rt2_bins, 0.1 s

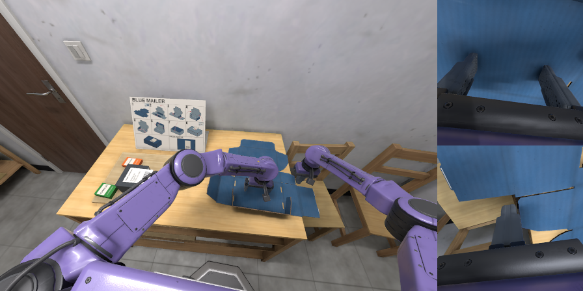R 594 -327 11, 0 0 -100, -1 100 0, 0. L 507 -113 16, 8 0 -100, -1 100 0, 94. Base. Head 9 48. Camera 125 13 731, 66 10 -74, 16 -99 0

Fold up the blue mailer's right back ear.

0 128 131 128 128 128 128 255 128 128 128 128 128 128 0 128 128 128 128 128
